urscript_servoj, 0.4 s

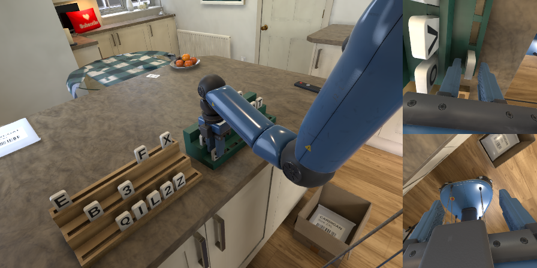R joints -15 5 111 0 -113 15, 446 -120 115, 4 1 -100, 0 -100 -1, 94. L joints 14 9 97 0 -105 101, 476 316 63, 0 0 -100, -90 -44 0, 30. Torso joints 838. Base. Camera -85 509 549, 79 -21 -57, -31 -95 -8
servoj([-0.2541, 0.0804, 1.9422, 0.0010, -1.9774, 0.2545]) # right
rq_move(0) # right
servoj([0.2511, 0.1521, 1.6844, 0.0031, -1.8349, 1.7715]) # left
rq_move(174) # left
set_torso([0.838])
set_base([0.000, 0.000, 0.0000])

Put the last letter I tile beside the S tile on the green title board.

servoj([-0.2558, 0.0801, 1.9432, 0.0004, -1.9779, 0.2558]) # right
servoj([0.3803, 0.1576, 1.8207, -0.0012, -1.9687, 1.6410]) # left
set_base([0.000, 0.000, 0.0001])
